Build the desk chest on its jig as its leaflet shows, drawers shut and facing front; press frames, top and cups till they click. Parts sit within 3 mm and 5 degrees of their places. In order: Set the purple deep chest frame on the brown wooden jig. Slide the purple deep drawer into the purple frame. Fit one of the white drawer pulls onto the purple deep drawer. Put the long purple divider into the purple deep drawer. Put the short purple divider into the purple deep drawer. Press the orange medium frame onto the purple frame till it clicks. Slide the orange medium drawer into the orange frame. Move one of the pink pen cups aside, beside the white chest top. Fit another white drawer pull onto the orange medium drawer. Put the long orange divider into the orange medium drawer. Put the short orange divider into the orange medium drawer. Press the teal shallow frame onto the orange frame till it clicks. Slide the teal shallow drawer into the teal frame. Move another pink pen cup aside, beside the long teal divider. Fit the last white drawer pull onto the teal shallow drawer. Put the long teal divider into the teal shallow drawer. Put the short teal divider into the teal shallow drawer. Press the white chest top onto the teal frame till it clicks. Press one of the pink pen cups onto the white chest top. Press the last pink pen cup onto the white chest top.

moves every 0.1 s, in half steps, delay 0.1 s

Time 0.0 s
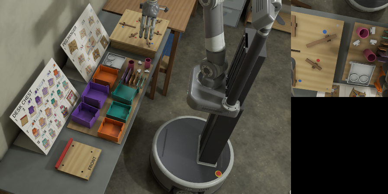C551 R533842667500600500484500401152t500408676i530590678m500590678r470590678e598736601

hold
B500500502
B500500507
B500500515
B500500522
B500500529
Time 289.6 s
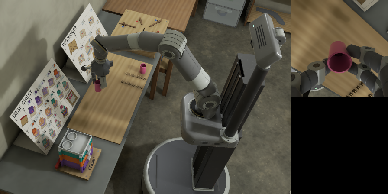C551 R469861559500600501461499592020t500476674i530520677m500519677r470602674e551748521

R472472407498470499500e503500469
R472472407499470497500
R471472409500470500500
R472472407500470500500
R474472408498472499500
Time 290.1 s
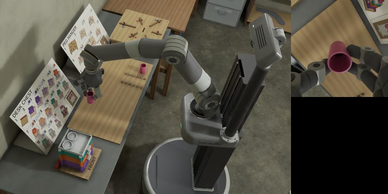C551 R461853533500600501436499577020t500476674i530520677m500519677r470602674e552748513

R472472407498470499500
R472472407500470500500
R472472407500470500500
R472472407498470499500
R471474409498470499500
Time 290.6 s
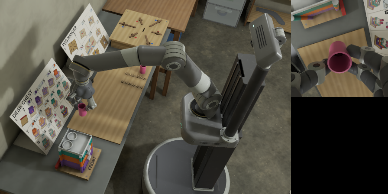C551 R453845506500600501417500555020t500476674i530520677m500519677r470602674e548752507

R471476409500470500500
R474482408500472500500
R477492422499476502500
R480502441499480502500
R488516465498488499500
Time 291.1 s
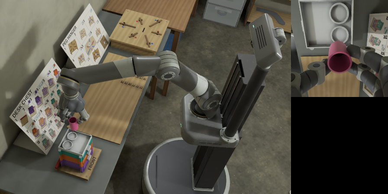C551 R446840483500600501405500532020t500476674i530520677m500519677r470602674e542759500

R495530485498494499500
R499534497
R502530501
R500518500
hold
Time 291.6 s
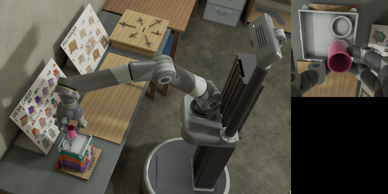C551 R445848479501600500404500527020t500476674i530520677m500519677r470602674e540762499

hold
hold
hold
R500502504502500505500t500531486m500471487
R503506508503502508500
R503508508502502507500
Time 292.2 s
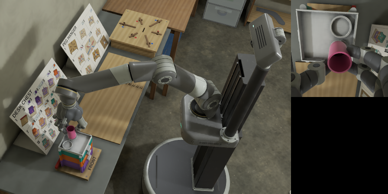C551 R445848480498600501404498528020t500476674i530520677m500519677r470602674e542760499

R500512506502500505500
R500514504
R502514501
R501514498
R501518498
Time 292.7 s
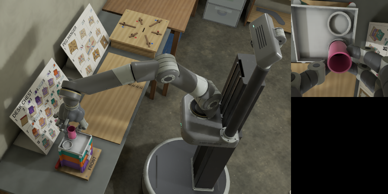C551 R445851481495600503404494528020t500476674i530520677m500519677r470602674e543759499

R503522497500500500500
R503524497
R501516498
R500510500
R500506500
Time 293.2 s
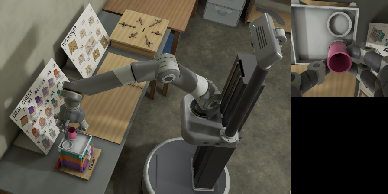C551 R445853481494600502404494528019t500476674i530520677m500519677r470602674e543759499

R500502500
hold
R500502500
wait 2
Rt500516494i500487495m500485494r500503498
R500500500t500499500i500499500m500499500r500501500
Rt500499500i500501500m500501500
